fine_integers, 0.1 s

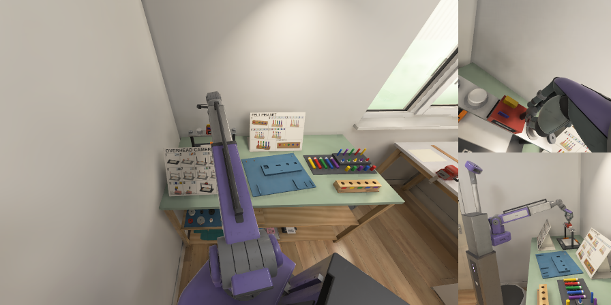R 665 -492 1119, 0 0 -100, 65 -76 0, 12, tips 15 33 122, 24 59 122, 6 60 123, -7 28 65, -16 31 58. Base. Head -49 44. Camera 11 107 1667, 48 -54 -69, -75 -66 0
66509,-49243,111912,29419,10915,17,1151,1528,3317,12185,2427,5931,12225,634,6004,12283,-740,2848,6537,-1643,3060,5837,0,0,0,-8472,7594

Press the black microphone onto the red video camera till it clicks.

66538,-49210,111602,29418,10914,40,0,1727,5059,11500,2247,5092,12036,559,5013,11898,-781,2877,6271,-1563,3080,6011,-18,-16,0,-8469,7594
